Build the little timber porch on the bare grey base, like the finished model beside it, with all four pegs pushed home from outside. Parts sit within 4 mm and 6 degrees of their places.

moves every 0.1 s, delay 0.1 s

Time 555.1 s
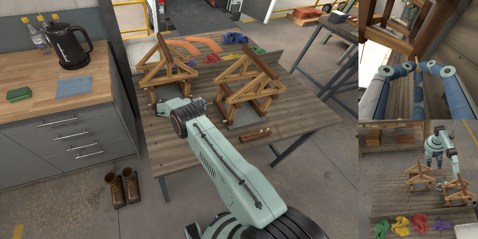C554 R538676406594517529484599496006t500488645i509505646m491505646e510612328 E483553

hold
hold
hold
R503502502501499498500
R506503503502498496500
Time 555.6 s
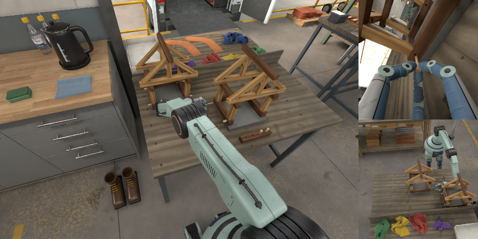C554 R538677407594517529484599496006t500488645i509505646m491505646e511613328 E483553

R506502502502499496500
R504501501
R504501502500500500500
R504500502
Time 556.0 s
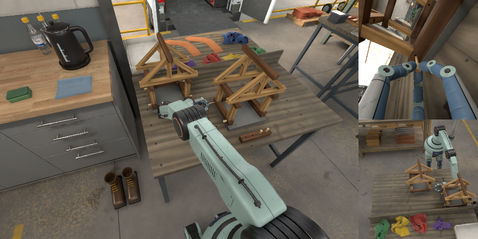C554 R540677408594512531488599498006t500488645i509505646m491505646e512615328 E483553

R504500501
R504500501
hold
hold
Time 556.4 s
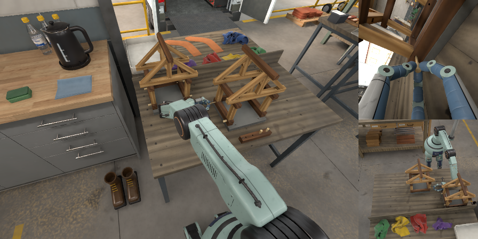C554 R542677408594512531488599498006t500488645i509505646m491505646e512615329 E483553

hold
R504500501
R509499502i482490489
R511499502
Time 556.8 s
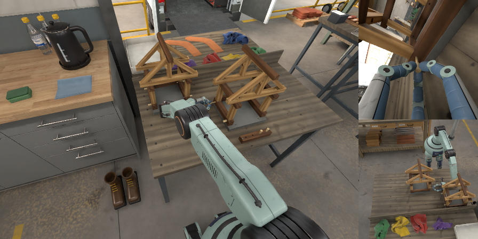C554 R544677409594512531488599498006t500488645i509505646m491505646e513614329 E483553

R510500502499499500500
R510500503
R510500503
R508500503
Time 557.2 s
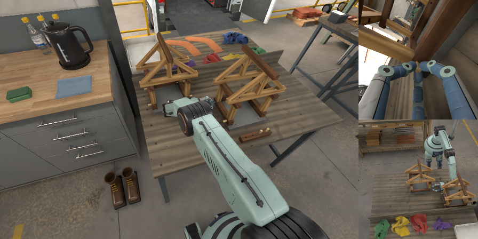C554 R548677410594513531488599497006t500488645i509506646m491505646e515612330 E483553

R505500502
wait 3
Rt500507497i491495495m510494495
Rt500499500i499500500m501500500
Rt500498500i502501500m498501500
R501500500t500496500i503502500m497502500
